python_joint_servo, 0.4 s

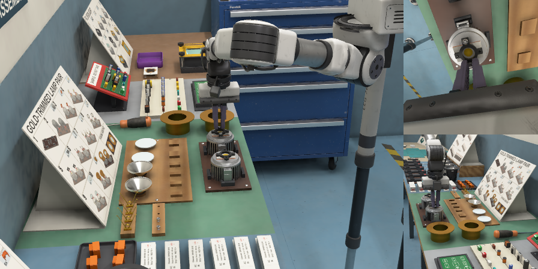R joints -35 109 99 130 80 71 0, 563 -174 87, 0 0 -100, 100 -3 0, 9. Torso joints 590. Base. Camera 766 1242 741, -10 -90 -43, -99 12 -2
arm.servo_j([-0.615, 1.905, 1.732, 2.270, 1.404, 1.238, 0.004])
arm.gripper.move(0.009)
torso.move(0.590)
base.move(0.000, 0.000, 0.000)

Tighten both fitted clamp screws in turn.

arm.servo_j([-0.605, 1.881, 1.760, 2.264, 1.437, 1.232, 0.120])
arm.gripper.move(0.000)
